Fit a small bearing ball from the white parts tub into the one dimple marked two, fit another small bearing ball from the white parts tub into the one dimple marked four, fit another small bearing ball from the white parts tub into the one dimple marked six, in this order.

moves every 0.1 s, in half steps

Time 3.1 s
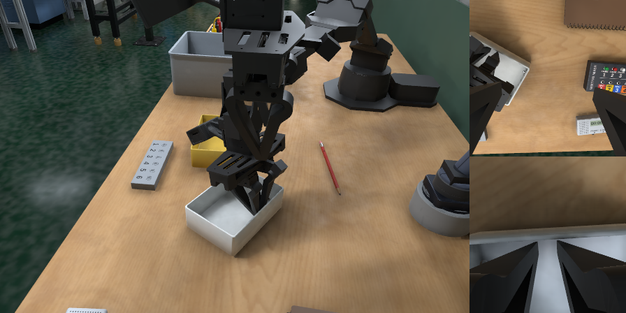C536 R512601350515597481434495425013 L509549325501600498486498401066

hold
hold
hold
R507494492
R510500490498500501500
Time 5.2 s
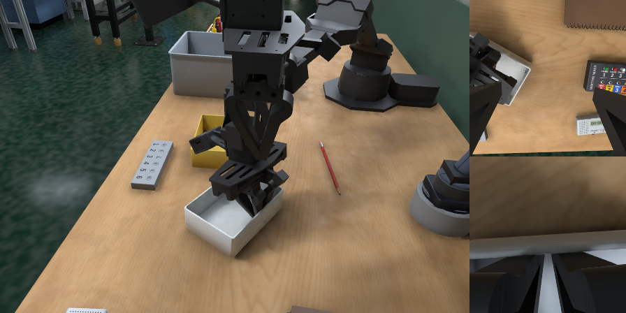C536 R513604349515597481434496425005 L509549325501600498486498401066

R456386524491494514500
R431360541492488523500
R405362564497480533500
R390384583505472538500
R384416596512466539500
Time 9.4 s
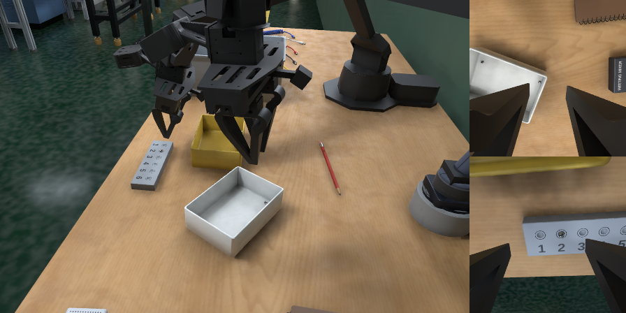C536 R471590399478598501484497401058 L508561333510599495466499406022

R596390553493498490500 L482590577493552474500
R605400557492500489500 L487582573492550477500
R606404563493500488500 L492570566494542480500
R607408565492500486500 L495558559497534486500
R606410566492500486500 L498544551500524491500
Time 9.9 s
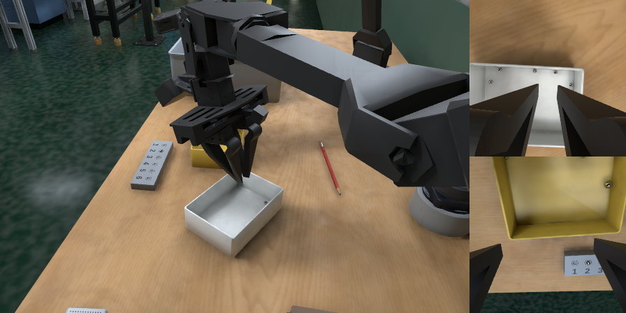C536 R493576409490599498485497401066 L505579345523596483440500420014

R605412564493500488500 L499532544500516496500
R600418560494500489500 L498518535
R595424554495500491500 L499508528
R583434549496500493500
R574440545495502496500
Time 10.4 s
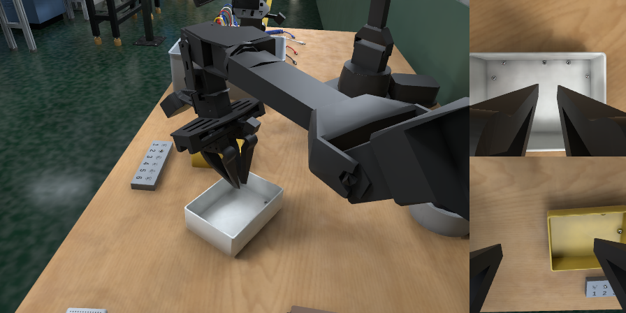C536 R512565419500600497485497401066 L505586350524595480437500423014

R560448536
R551456527496502500500
R537464519
R527470513
R518476508
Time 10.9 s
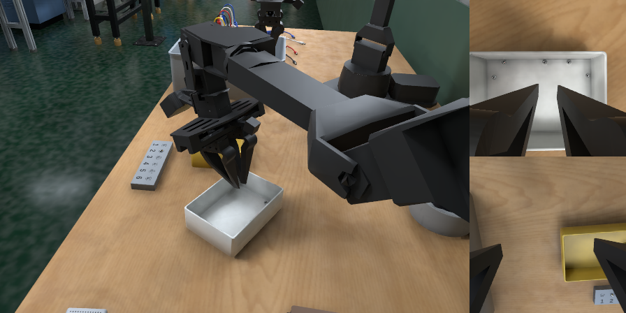C536 R520560424502600497485497401066 L505586350524595480437500423014

hold
R505482502
hold
L502484508506502503500
L506488506508500507500
L510498502513496511500
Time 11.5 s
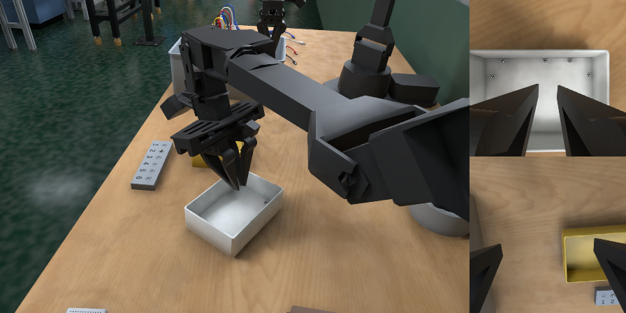C536 R521560424502600497485497401066 L505588350524595481437500423014

L517514498517492516500
L520524496522490520500
L520534496519490519500
L519532497515494515500
L513516500
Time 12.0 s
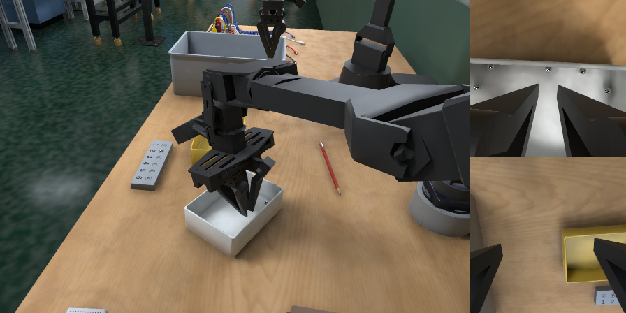C536 R521560424502600497485497401066 L508599348516598489441500419014

L510500502
L505484504
hold
hold
hold
L506468515508500507500
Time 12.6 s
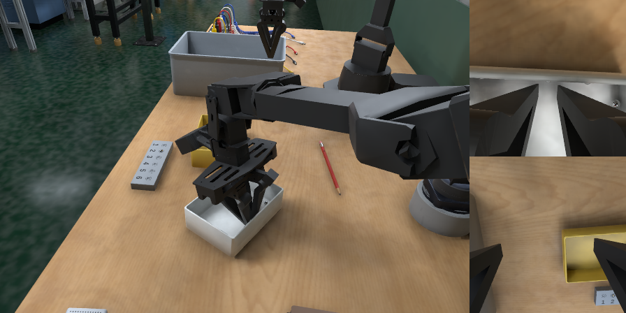C536 R521560424502600497485497401066 L509603347516598489441500419014

L513468520510500510500
L521470527509500513500
L528470531510500515500
L527476529
L522482524
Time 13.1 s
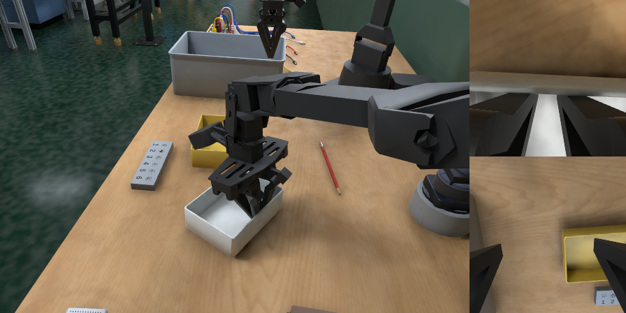C536 R521560424502600497485497401066 L513604350510599491442498419014

L515492515506500506500
L508502507502500504500
L505502502
L504500503
hold
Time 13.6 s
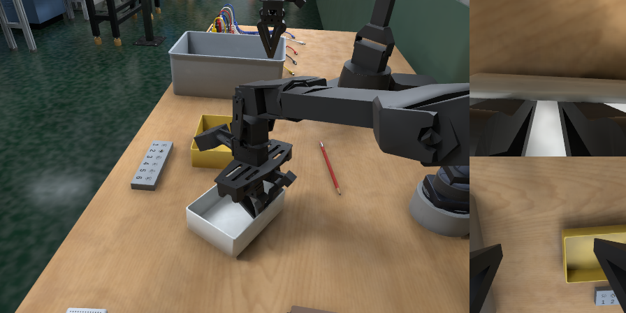C536 R521560424502600497485497401066 L514605350509599491442498419014

hold
L503482505508498519500
L502472508512496535500
L504470507513498534500
L505470509510500524500
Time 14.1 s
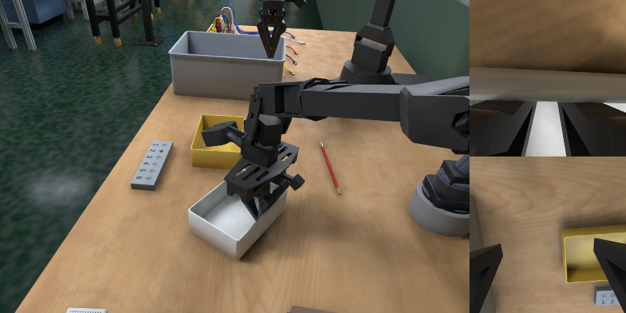C536 R521560424502600497484497401066 L515605350496600494444493417014

hold
hold
hold
hold
L504472507509498513500
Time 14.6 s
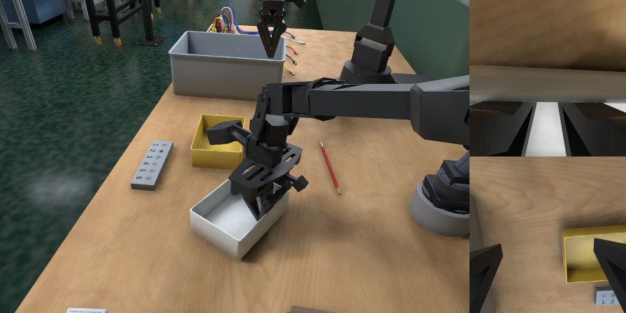C536 R521560424502600497485497401066 L515605350494600494444491417014

L508472507511496521500
L512472505510498522500
L514474506
L510476506
hold
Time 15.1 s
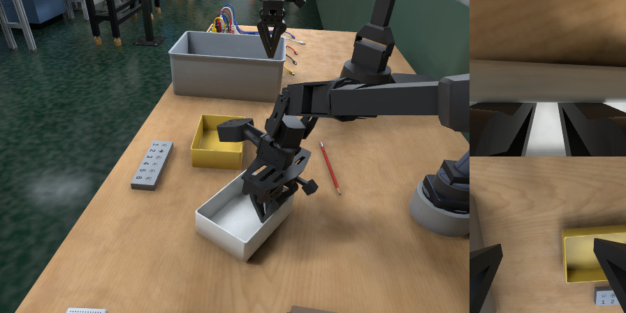C536 R521560424502600497485497401066 L516605350485599496446488416014

hold
hold
hold
L506488503503498501500
L509498500500498500500
L511500499
